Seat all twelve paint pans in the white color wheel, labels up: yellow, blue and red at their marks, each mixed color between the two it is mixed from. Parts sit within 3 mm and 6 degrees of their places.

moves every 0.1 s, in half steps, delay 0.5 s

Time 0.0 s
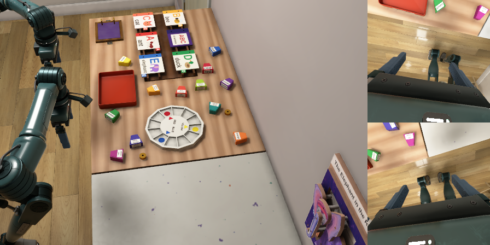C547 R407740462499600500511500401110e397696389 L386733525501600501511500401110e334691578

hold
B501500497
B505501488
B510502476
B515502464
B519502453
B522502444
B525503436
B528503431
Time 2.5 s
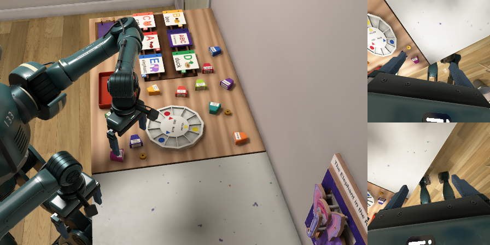C547 R430741385499600500441500419110e373696338 L457733446501600500441501419110e454691520

hold
hold
hold
L504502498498502499500
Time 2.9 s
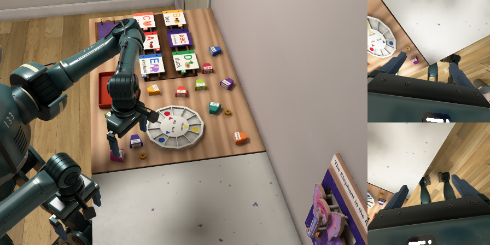C547 R430740385499600500441500419110e373696338 L457733446501600500441500419110e454691520

L510506493495502496500
L516510489492504497500
L522514484489506494500
L530516480487508490500
L537518478485512486500
L547520475482514484500
L553522473480516480500e496514515
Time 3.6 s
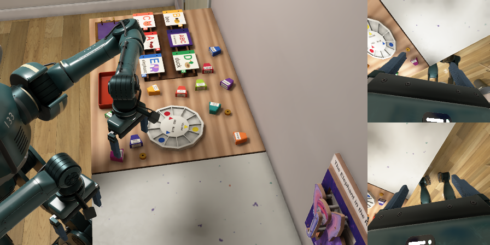C547 R430740385499600500441500419110e373696338 L458734445502600498440499420110e454692521

L559522472480520477500
L563522473479524471500
L569522475480526467500
L573518477482528461500
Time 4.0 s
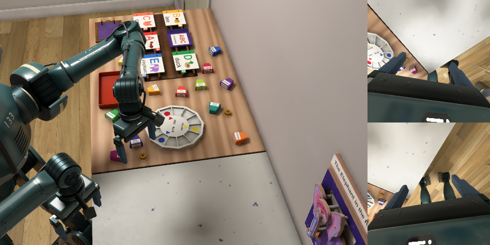C547 R430740385499600500441500419110e373696338 L465737441509599487434497425110e454695522

L574514479484532455500
L573512483485536451500
L568510487488538446500
L563508490493540440500
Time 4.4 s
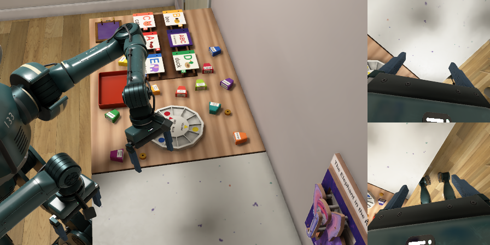C547 R430740385499600500441500419110e373696337 L479742435524592470423499437110e453700525

L555506494498544436500
L541504499502546431500
L529502502503548430500
L515502504505548431500
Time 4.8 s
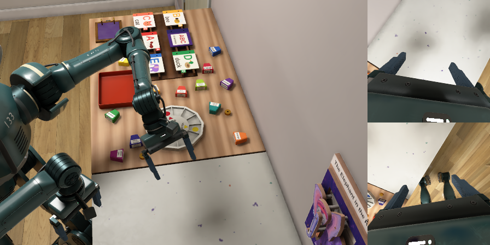C547 R430740385499600500441500419110e373696337 L495745430542577452413521456110e451706530

L502500507505546434500
L493494510502544438500
L490484513496540446500
L493472520491538456500
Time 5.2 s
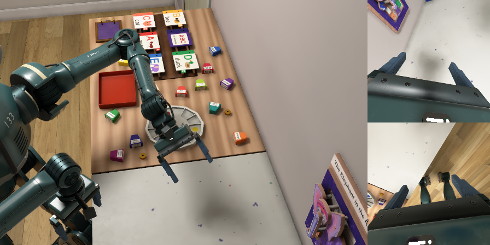C547 R430740385499600500441500419110e373696337 L505746429555552435423562485110e447712536

L497464530491536466500
L501458541491534476500
L500462553494532485500
L497472563499530492500
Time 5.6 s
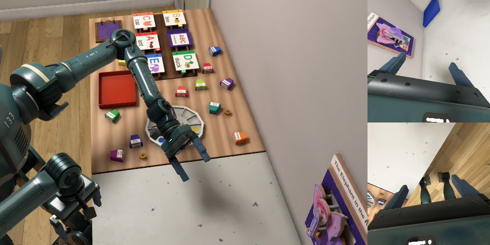C547 R430740385499600500441500419110e373696337 L505746431550528418460591507110e442715541

L493488572508530496500
L490506583516528502500
L485520592522526507500
L482534602528522513500
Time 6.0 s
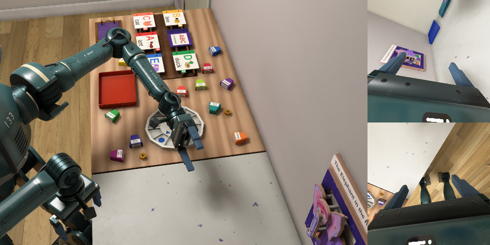C547 R430740385499600500441500419110e373696337 L505738438531512406484598508110e438716545

L478542611533518520500
L475546619538514526500
L472548629540508530500
L469548637540502533500e477510510
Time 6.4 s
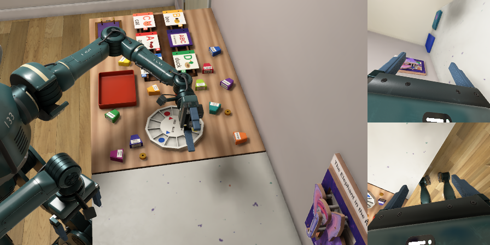C547 R430740385499600500441500419110e373696337 L504737455512520403488598518110e433717549

L464552659545494537500e472514514
L461558687547482534500
L453562710547472528500
L441560719544466521500
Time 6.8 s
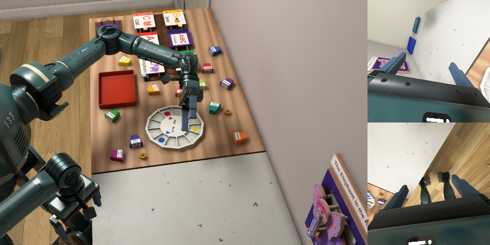C547 R430740385499600500441500419110e373696337 L499746480495544411477587544110e429717552

L428552719542462514500e432504526
L414540711542462512500e429498524
L402526694539466512500e435492519
L392512674536470512500e435488513
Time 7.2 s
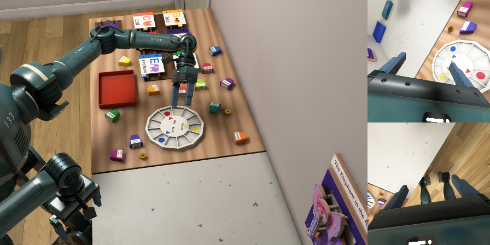C547 R430740385499600500441500419110e373696337 L492758517489569429453559565110e421719556

L388502651532474511500e439486511
L389496629529476512500e447480510
L398488608524478511500e452482504
L408484588520482510500e462486504
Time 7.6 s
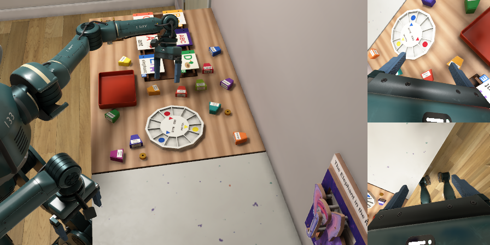C547 R430741385499600500441500419110e373697337 L475768563497587450429533562110e407719561

L418486568516486509500e468492503
L434488550513490510500
L453490535510492507500
L474492521505496504500
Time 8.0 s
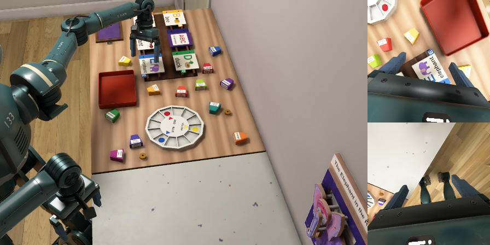C547 R430740385499600500441500419110e373696337 L451769595496595470415513551110e395716563

L488496509503498502500
hold
L500500500
hold
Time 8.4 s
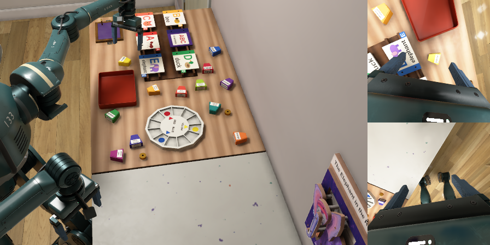C547 R430740385499600500441500419110e373696337 L435766608492598479409502542110e390713563

L500502500500500500460
L500514500500500500460
L500532500498500499460
L500556500500500497460
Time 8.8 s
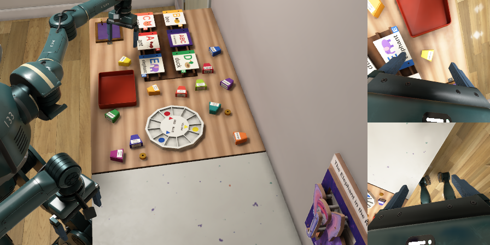C547 R430740385499600500441500419110e373696337 L432765610491598481409499540110e389713563

L501572498501500498467
L500558500e501536498
L500530500e501524498
L500508500e500506500
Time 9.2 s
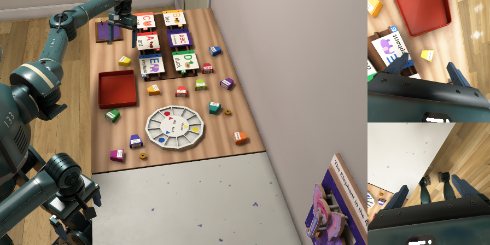C547 R430740385499600500441500419110e373696337 L432768610491598481409500541089e389714563

hold
hold
hold
hold
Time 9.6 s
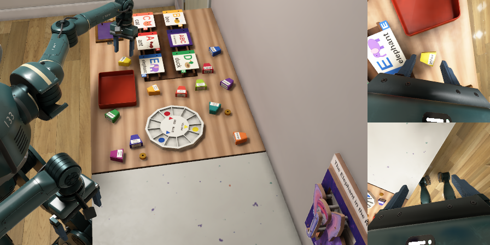C547 R430740385499600500441500419110e373696337 L432780610492598481409500541056e389721563

L502506501
L502512501
L502520501
L503528502
L503532502
L500532503
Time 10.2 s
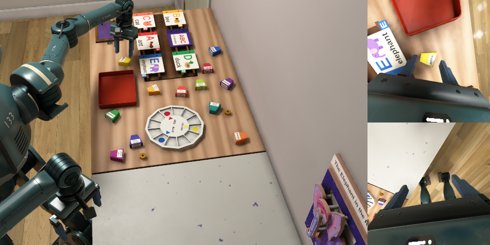C547 R430740385499600500441500419110e373696338 L432780610492598481409500540056e389721563

L499524502
L500516500500500500496
L500508500
L500504500500500500496
